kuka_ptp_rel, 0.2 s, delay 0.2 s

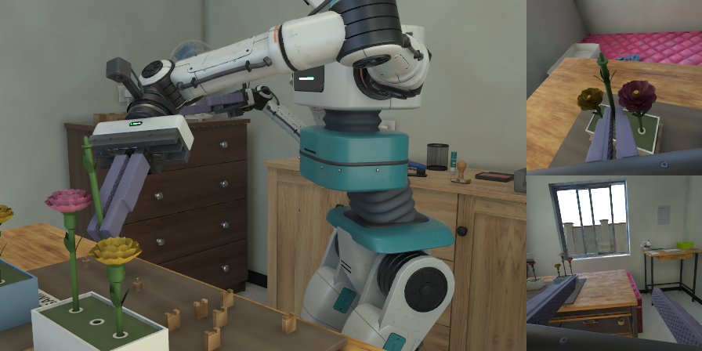R joints -28 22 65 133 -66 70 -32, 349 -361 1072, 84 53 -7, 51 -83 -23, 128. L joints 106 56 -117 96 -132 90 101, 562 513 972, 33 71 -63, 86 -50 -11, 5. Torso joints 339. Camera 529 1155 1139, -23 -96 -17, -97 24 0

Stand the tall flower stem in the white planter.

L: PTP_REL {A1 -1.01, A2 -0.53, A3 -0.05, A4 -1.25, A5 -0.32, A6 -0.44, A7 1.14}
L: GRIP(0.3)
